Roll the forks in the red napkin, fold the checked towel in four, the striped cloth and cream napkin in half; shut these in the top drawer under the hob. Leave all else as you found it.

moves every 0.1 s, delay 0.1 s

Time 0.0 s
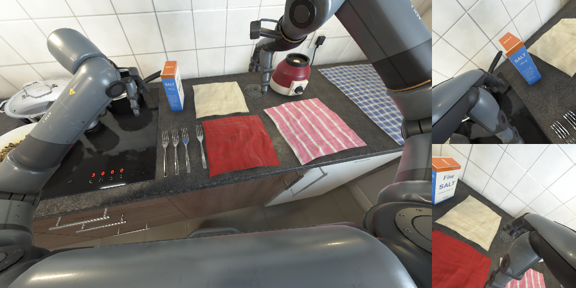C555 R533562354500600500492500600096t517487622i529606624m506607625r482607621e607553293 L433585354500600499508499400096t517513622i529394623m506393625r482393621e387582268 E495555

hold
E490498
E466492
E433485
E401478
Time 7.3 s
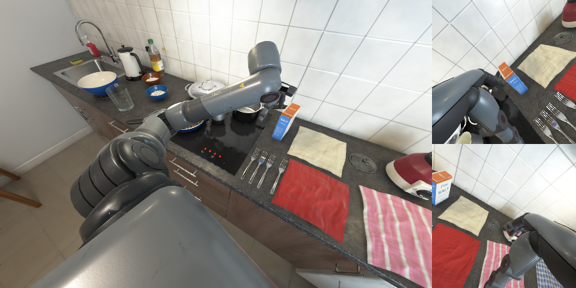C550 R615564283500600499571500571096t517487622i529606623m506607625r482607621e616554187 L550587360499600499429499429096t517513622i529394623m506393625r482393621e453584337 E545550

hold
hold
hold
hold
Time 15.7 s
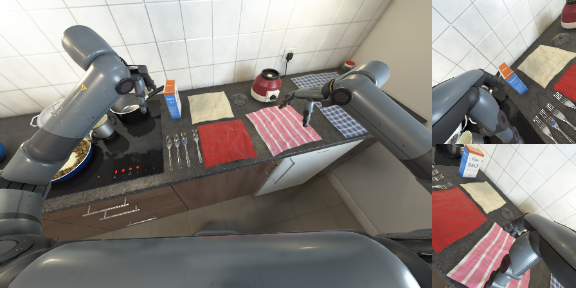C555 R576600355500600500454500589096t517487622i529606623m506607625r482607621e622573253 L439585357500600499503499400096t517513622i529394623m506393625r482393621e389582273 E498555

Lr505563468
Lr504552450
Lr501524456
hold
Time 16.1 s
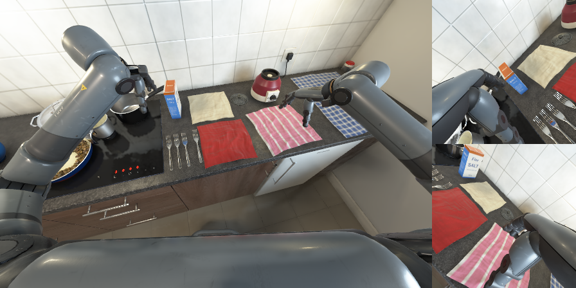C555 R576600355500600500454500589096t517487622i529606623m506607625r482607621e622573253 L439585357500600499503499400096t517513622i529394623m506393625r487460583e389582273 E498555

Lr500501493
Lr500499495
L506505499500504500500t500499500i500501500m500501500
L514513497500511500500t500489503i500505502m500506501r500499497
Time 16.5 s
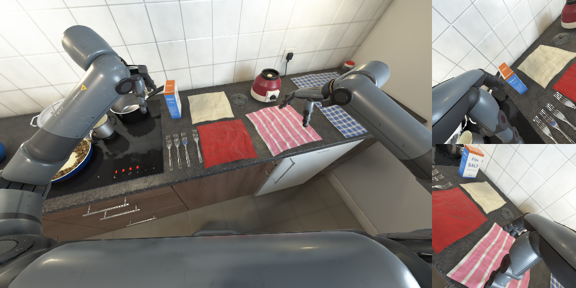C555 R576600355500600500454500589096t517487622i529606623m506607625r482607621e622573253 L439585357500600499503499400096t517513622i529394624m506393625r487460568e389582273 E498555

L520518495500515500500t500497501i500502501m500503500
L521519495500516500500t500494501i499506501m500505500
L520519495501516500500i499505500m500504499
L519519496501516500500t500496500i500504500m500505500
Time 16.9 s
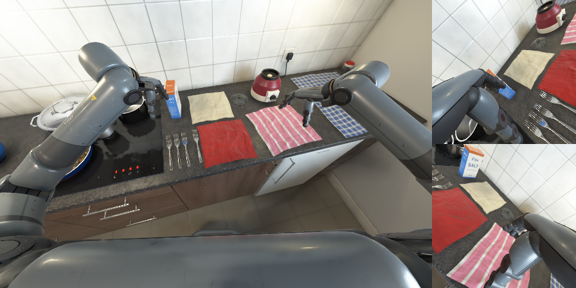C555 R576600355500600500454500589096t517487622i529606623m506607625r482607621e622573253 L448593355499600499480499402090t517506624i528401626m506398625r487460566e390585271 E498555

L518520496500516499500t500496500i500504498m500505500
L517520497500516499500t500495500i500504498m500506500
L517519497500516500500t500496500m500510500
L516519497500516500500t500495500i500500499m500505500
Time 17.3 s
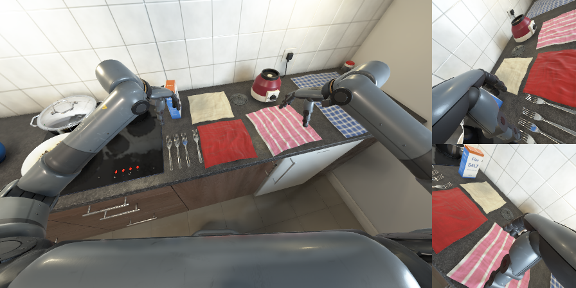C555 R576600355500600500454500589096t517487622i529606623m506607625r482607621e622573253 L457602353500600500454500411075t517500624i528409625m506407625r487460566e391588269 E498555

L515519498500516500500t500491500i500504500m500505500
L514519498500515500500t500495500i500505500m500505500
L514519499500515500500t500492500i499510500
L513520499500516499500t500496500i500504500m500505500
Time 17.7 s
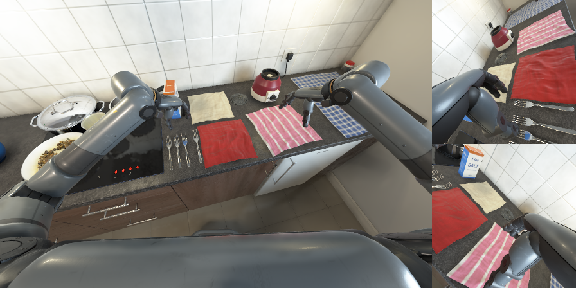C555 R576600355500600500454500589096t517487622i529606623m506607625r482607621e622573253 L462610353499600500437500423063t517493624i527413625m506413625r487460566e392590269 E498555

L512519499500515499500i500504500m500505500
L511519500500513500500t500496500i500505500m500505500
L511519500501511500500m500505500
L510520500501511500500t500496500i500505500m500505500
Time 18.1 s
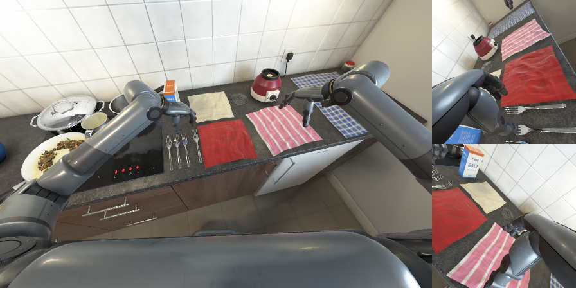C555 R576600355500600500454500589096t517487622i529606623m506607625r482607621e622573253 L468618352500600500421500438052t517488624i527420625m506419625r487460566e394591271 E498555

L509520500500511500500t500496500i499505500m500505500
L510519500500511500500t499496500i500505500m500505500
L509519500500511500500t499496500i499505500m500505500
L508520501500511500500t500495500i500504500m500505500
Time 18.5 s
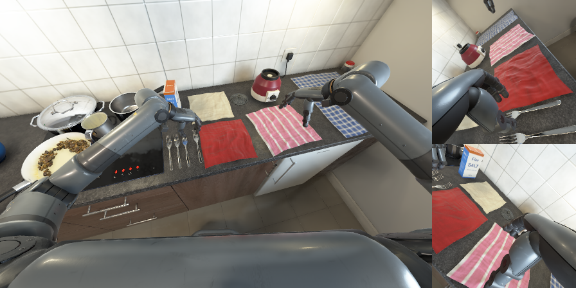C555 R576600355500600500454500589096t517487622i529606623m506607625r482607621e622573253 L472627352500600500412500452041t517484624i526426625m506425625r487460566e397593272 E498555

L508520501500511500500i500505500m500505500
L508519500500511500500t500495500m500505500
L506519500500511500500t500495500i500504500m500505500
L506520500500511500500t500495500
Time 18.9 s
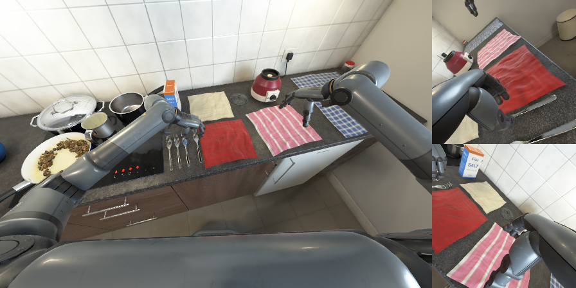C555 R576600355500600500454500589096t517487622i529606623m506607625r482607621e622573253 L475636353500600500405500468030t517479624i525432625m506431625r487460566e400594275 E498555

L504515501500508500500t500495500
Lt500492498i500504499m500504499
Lt500498500i500501500m500501500
Lm500499500
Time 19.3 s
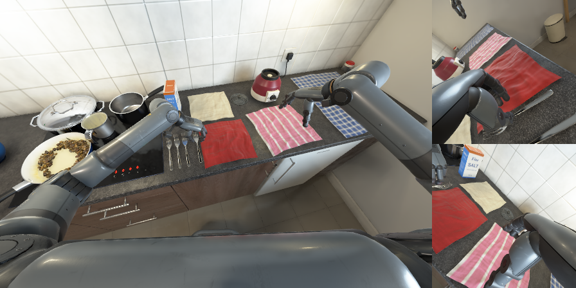C555 R576600355500600500454500589096t517487622i529606623m506607625r482607621e622573253 L477641353500600500403500477019t517471623i525435624m506436624r487460566e403595277 E498555

Li500498500
Li500499500
L500503500
L499515500
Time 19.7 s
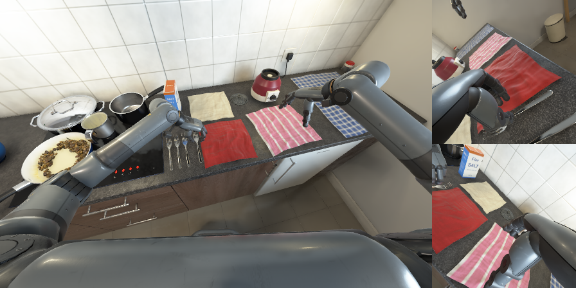C555 R576600355500600500454500589096t517487622i529606623m506607625r482607621e622573253 L477641353500600500403500477022t517473624i525434625m506434624r487460566e403595277 E498555

L499524499
L499520499
L500512500
L500507500
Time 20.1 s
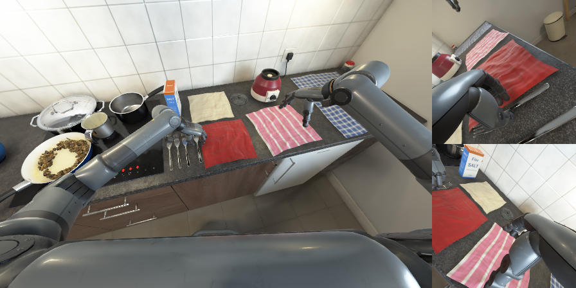C555 R576600355500600500454500589096t517487622i529606623m506607625r482607621e622573253 L476649353500600500403500477023t517473624i525434625m506434624r487460566e404597276 E498555

L500504500
L500502500
hold
hold
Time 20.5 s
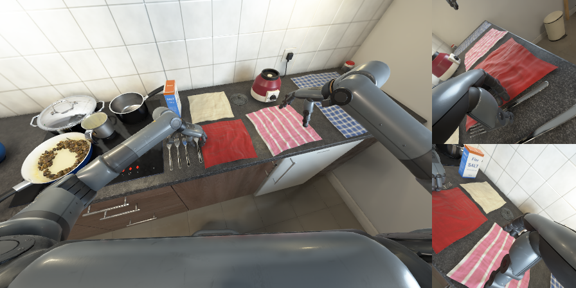C555 R576600355500600500454500589096t517487622i529606623m506607625r482607621e622573253 L476651353500600500403500477023t517473624i525434625m506434624r487460566e404597276 E498555

Lt500498500i500501500
Lt500494500i500505500m500505500
Lt500494500
Lt500494500i499505500m500505500
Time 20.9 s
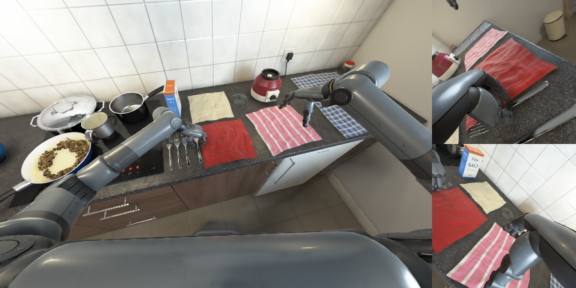C555 R576600355500600500454500589096t517487622i529606623m506607625r482607621e622573253 L476651353500600500403500477015t517468624i525437625m506437625r487460566e404597276 E498555

Lt500495500i499506500m500505500
Lt500495500i499506500m500505500
Lt500495500i499506500m500505500
Lt500495500i499506500m500505500
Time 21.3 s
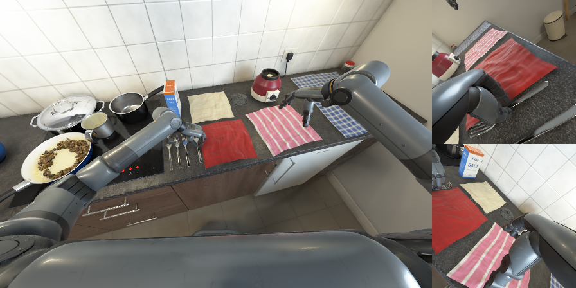C555 R576600355500600500454500589096t517487622i529606623m506607625r482607621e622573253 L476651353500600500403500477004t517463624i524443625m506442625r487460566e404597276 E498555

Lt500495500m500505500
Lt500497499i500502499m500501499
Lt501493497i500504498m500502498r500500499
Lt501493497r500500497
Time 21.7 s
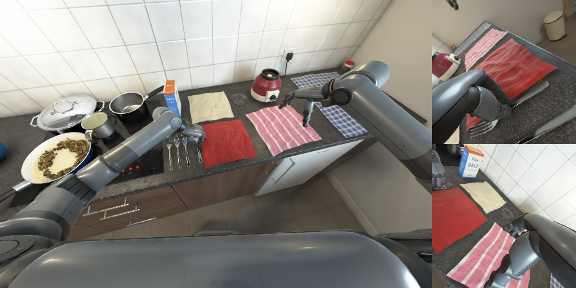C555 R576600355500600500454500589096t517487622i529606623m506607625r482607621e622573253 L476650353500600500403500477000t517460624i524447625m506446624r487460566e404597276 E498555

Lt501493498i500504499m500503499
Lr500500497
Lt501497499i500503499m500501500r500500499
Lt500504500i500496500m500495501r500500501
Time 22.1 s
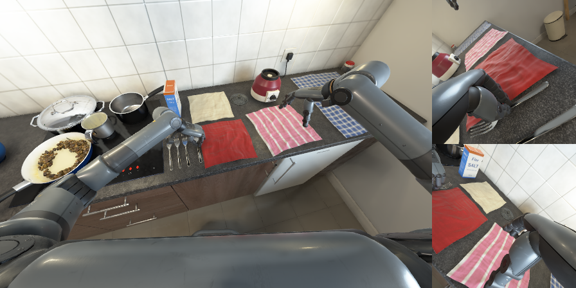C555 R576600355500600500454500589096t517487622i529606623m506607625r482607621e622573253 L476650353500600500403500477000t517458623i524447625m506447624r487460563e404597276 E498555

Lt500511500i501490500m500490501r500500504
Lt500512501i501487501m500489501
Lt500510500i501492500
Lt500505500
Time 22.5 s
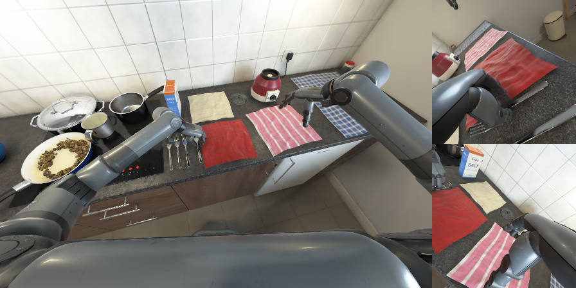C555 R576600355500600500454500589096t517487622i529606623m506607625r482607621e622573253 L476651353500600500403500477017t517469624i525436625m506436625r487460566e404597276 E498555

hold
hold
hold
L500500500
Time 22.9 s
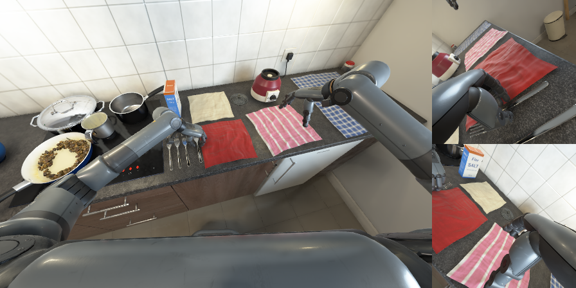C555 R576600355500600500454500589096t517487622i529606623m506607625r482607621e622573253 L476651353500600500403500477019t517471623i525436625m506435625r487460567e404597276 E498555

L500501500
L500502500
L499503500
L499503500
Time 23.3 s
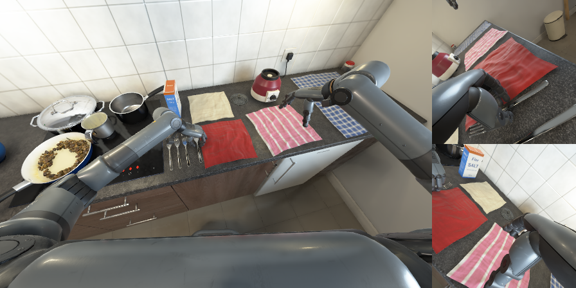C555 R576600355500600500454500589096t517487622i529606623m506607625r482607621e622573253 L476651353500600500403500477019t517471623i525436625m506435625r487460567e405597276 E498555

hold
hold
hold
Lt500495500i500505500m500505500
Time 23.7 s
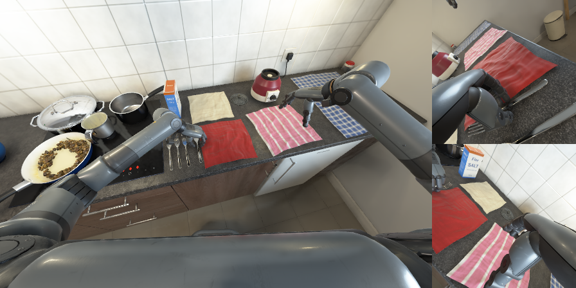C555 R576600355500600500454500589096t517487622i529606623m506607625r482607621e622573253 L476652353500600500403500477019t517471623i525436625m506435625r487460567e405598276 E498555

hold
Li499506500m500506500
Lt500496500i499506500m500506500
Lt500496500i499506500m500506500
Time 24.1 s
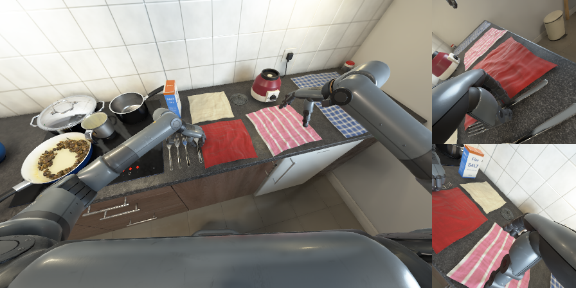C555 R576600355500600500454500589096t517487622i529606623m506607625r482607621e622573253 L476652353500600500403500477009t517467623i525441625m506441625r487460567e405598276 E498555

Lt500496500i499506499m500506499
Lt500499499i500502499m500501499
Lt501493498i500503498m500503498r500500499
Lt502488496i500505498m500504497r500500497
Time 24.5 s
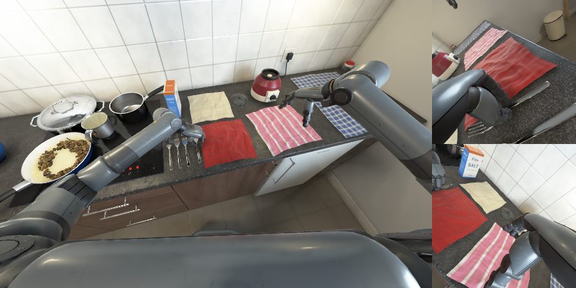C555 R576600355500600500454500589096t517487622i529606623m506607625r482607621e622573253 L476652353500600500403500477004t517466624i524445625m506445625r487460567e405598276 E498555

Lt502487496i499506498m500505498
Li499507498m500506498r500500497
L500500499t501488496r500500497
Lm500506497r500500497
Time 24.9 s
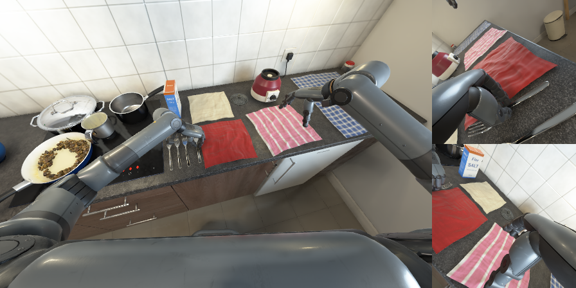C555 R576600355500600500454500589096t517487622i529606623m506607625r482607621e622573253 L476652353500600500403500477002t517464623i524445625m506445625r487460563e405598276 E498555

Lr500500497
hold
L500498500r500499497
L500495500
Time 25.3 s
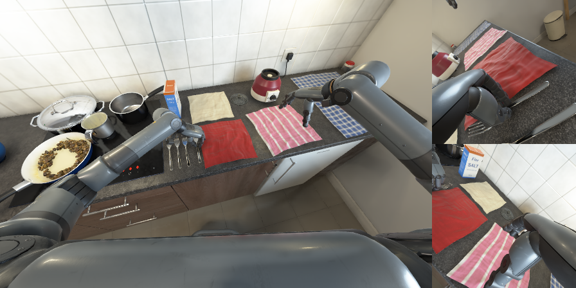C555 R576600355500600500454500589096t517487622i529606623m506607625r482607621e622573253 L476652353500600500403500477001t516464623i524446625m506445625r487459559e404598276 E498555

L500491500
L500489500t501498499i500502499m500501499r500499499
L500486500t501497499i500503499m500501500r500499500
L501484500t500504502i500500501m500499502r500501509
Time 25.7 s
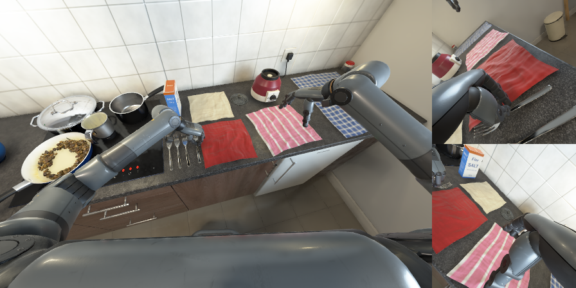C555 R576600355500600500454500589096t517487622i529606623m506607625r482607621e622573253 L476648353500600500403500477000t517459621i524448624m506449623r487458557e404597276 E498555

L501487500t500501502i500501501m500500502
hold
Lt500497500
Lt501497499i500503499m500502499
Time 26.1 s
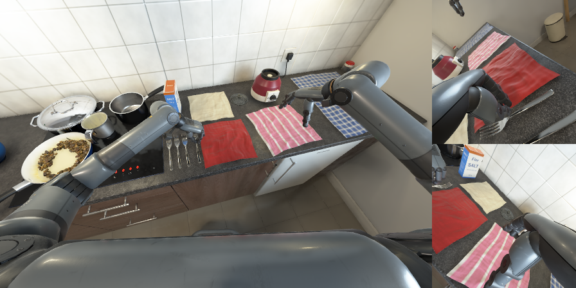C555 R576600355500600500454500589096t517487622i529606623m506607625r482607621e622573253 L476644353500600500403500477000t516461624i524448625m506449625r487460566e403595277 E498555

Lt501492497i500505498m500504498r500500498
L500499500t501491497i500506498m500505498r500500497
Lt501497499i500502499m500501499r500500497
L500500500t501498500
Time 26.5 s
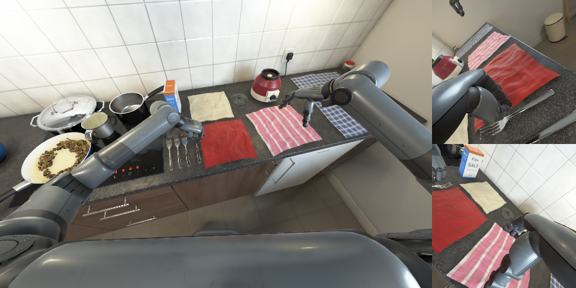C555 R576600355500600500454500589096t517487622i529606623m506607625r482607621e622573253 L476643353500600500403500477000t516459623i524449625m506451624r487459564e403595277 E498555

L499501500t501500500i500499499m500497500r500500501
L498502500t500503500i500496500m500494501r500500503
L498502501500501500500t500507500i501489501m500491501
L499502501t500504500i500495500m500495500r500500502
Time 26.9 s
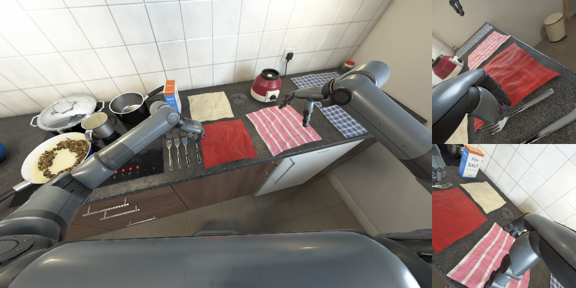C555 R576600355500600500454500589096t517487622i529606623m506607625r482607621e622573253 L476644353500600500403500477000t517461623i524446625m506446624r487460565e403595277 E498555

L499502500t500507500i501493500m500493500
L499503500500501500500t500504500i500498499m500496500
L499504500t500506501i501495500m500494501
L500505500t500504500m500496500
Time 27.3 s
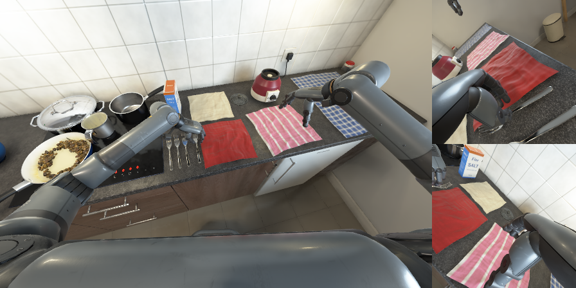C555 R576600355500600500454500589096t517487622i529606623m506607625r482607621e622573253 L476645353500600500402500479013t517468623i525439624m506439624r487460567e403595277 E498555

L500508500t500503500
L500510500
L500511500
L500511500
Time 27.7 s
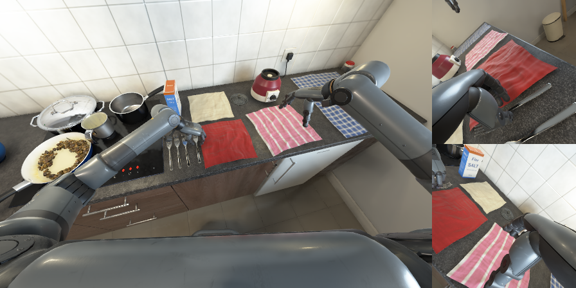C555 R576600355500600500454500589096t517487622i529606623m506607625r482607621e622573253 L475649353500600500402500479019t517471623i525435625m506435624r487460567e404596276 E498555

L500509500
L500506500
L500504499
L500503499
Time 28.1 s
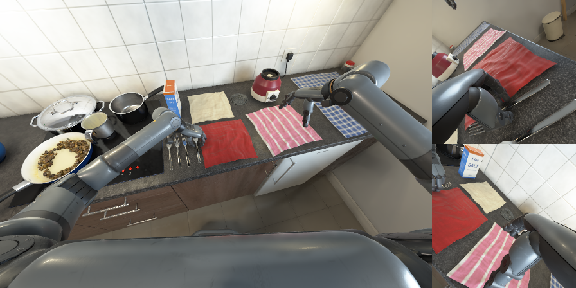C555 R576600355500600500454500589096t517487622i529606623m506607625r482607621e622573253 L476652353500600500402500479019t517471623i525435625m506435624r487460567e405597276 E498555

Li500499500
hold
hold
L500494500
